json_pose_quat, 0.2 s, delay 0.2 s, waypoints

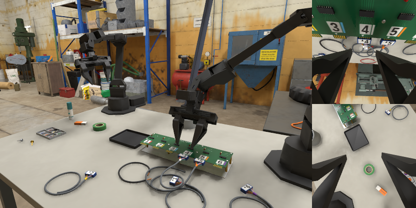R 306 -239 233, 6 50 -86, 97 -22 -5, 66. L 286 193 82, 59 11 -80, -19 98 0, 45. Camera 727 508 357, -69 -67 -27, -70 72 -3
{"right": {"position": [0.306, -0.239, 0.233], "rotation": [0.182, -0.758, -0.598, -0.186], "gripper": 0.066}, "left": {"position": [0.286, 0.193, 0.082], "rotation": [0.316, -0.091, 0.944, 0.029], "gripper": 0.045}}

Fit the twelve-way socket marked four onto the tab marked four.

{"right": {"rotation": [0.180, -0.757, -0.600, -0.185]}, "left": {"position": [0.271, 0.190, 0.141], "rotation": [0.316, -0.095, 0.943, 0.026]}}
